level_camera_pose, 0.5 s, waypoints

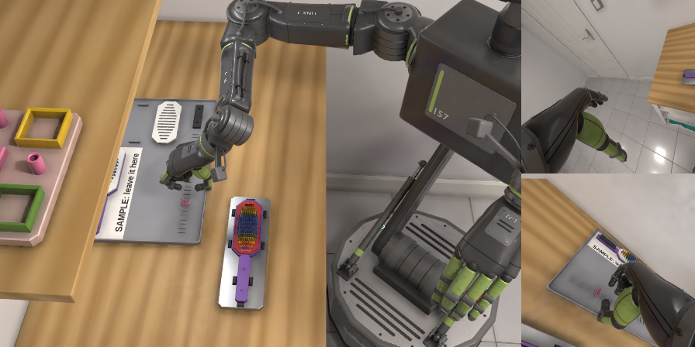R -168 1028 757, 0 100 0, -100 0 6, 15, tips 18 26 107, 18 68 108, 6 43 74, -10 41 66, -22 39 59. L 277 736 393, 0 100 0, 70 0 71, 96, tips 15 12 123, 21 -106 124, 4 -106 125, -13 -107 122, -28 -104 102. Base. Camera 1087, -1 79 61, 100 1 0
R458757439500600500400500506015t500500500i500500500m500500500r500500500l500500500 L569684348500600500570500571096t500500500i500500500m500500500r500500500l500500500 B500500500

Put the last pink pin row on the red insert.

R454763440500600500400500505015r500500499
